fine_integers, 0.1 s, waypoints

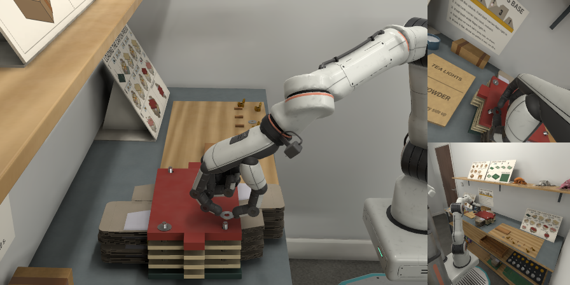R 595 372 134, 4 0 -100, 98 -18 4, 9, tips 24 44 155, 25 84 157, 9 63 94, -14 59 84, -30 58 76. Base. Camera 622 1372 759, 0 -91 -42, -100 0 1
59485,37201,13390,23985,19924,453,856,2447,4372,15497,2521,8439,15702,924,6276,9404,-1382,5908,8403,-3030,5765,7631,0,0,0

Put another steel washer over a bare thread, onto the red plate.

59729,38432,12762,23960,19894,394,0,2497,4754,15332,2606,8064,15548,918,6300,9426,-1392,5915,8366,-2993,5702,7707,50,56,-5
